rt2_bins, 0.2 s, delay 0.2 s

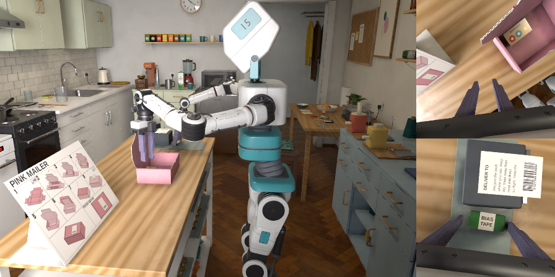R 523 -500 27, 20 -2 -98, -11 -99 0, 119. L 523 231 172, 0 0 -100, -50 -87 0, 36. Base. Camera 163 1542 640, 8 -96 -28, -100 -8 0

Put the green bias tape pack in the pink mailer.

0 128 128 128 128 128 128 78 128 128 128 128 128 128 184 128 128 128
